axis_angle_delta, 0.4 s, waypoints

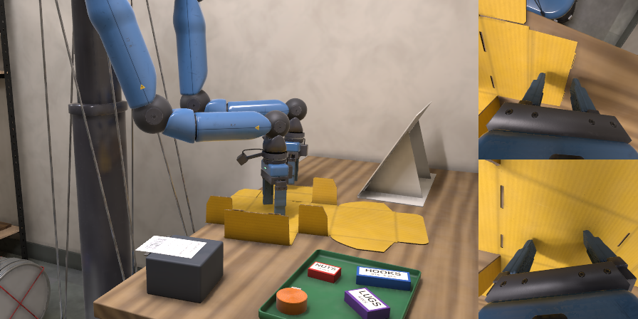R 420 46 27, 0 0 -100, -61 79 0, 94. L 381 323 30, 1 -9 -100, -14 99 -9, 50. Base. Camera 851 -1165 454, -39 89 -23, 91 41 1

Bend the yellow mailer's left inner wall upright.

right position: 0.1 0.1 -2.3
left position: 0.1 -0.2 -1.5
base: 0.0 0.0 0.0
